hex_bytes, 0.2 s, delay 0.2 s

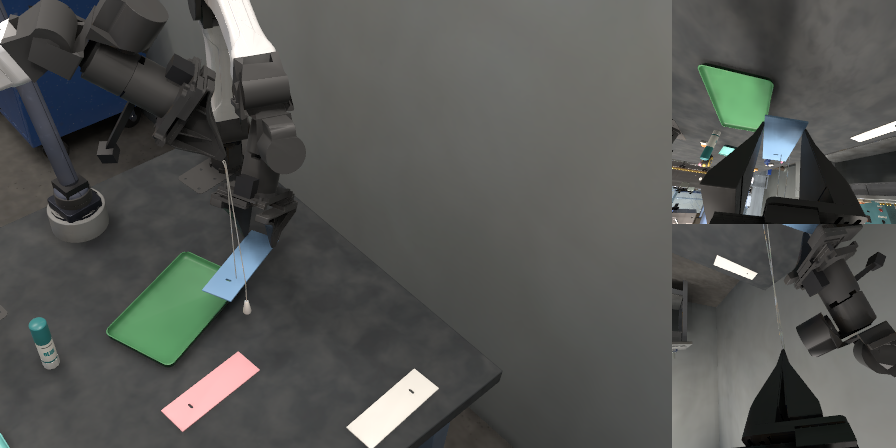R -131 648 795, 83 56 3, -7 5 100, 0. L -87 880 879, -19 89 -41, 90 -2 -44, 49. Camera 997, 3 69 72, 100 -4 0

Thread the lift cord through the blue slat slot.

800800800800800800FFF8008008008008008007BE
